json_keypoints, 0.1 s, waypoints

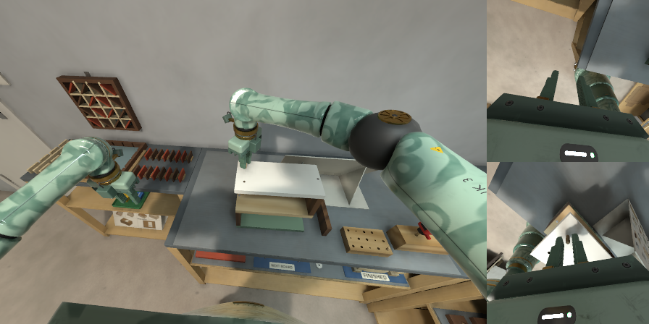R 515 33 310, 1 0 -100, 86 -51 1, 17. L 386 404 237, 1 0 -100, 0 -100 0, 36. Base. Head 5 46. Camera 106 7 733, 70 6 -72, 8 -100 0
{"right": {"points": [513.9, 33.4, 429.5, 498.8, 42.9, 309.4, 530.7, 23.8, 309.7]}, "left": {"points": [384.2, 403.5, 356.7, 385.7, 375.8, 236.6, 385.7, 431.7, 236.8]}, "base": [0.0, 0.0, 0.000], "head": [0.081, 0.798]}

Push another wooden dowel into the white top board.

{"right": {"points": [512.5, 33.0, 430.0, 498.3, 43.1, 309.9, 530.2, 23.9, 310.2]}, "left": {"points": [383.8, 403.1, 356.9, 385.6, 375.5, 236.9, 385.9, 431.4, 237.0]}, "base": [0.0, 0.1, 0.001], "head": [0.074, 0.798]}
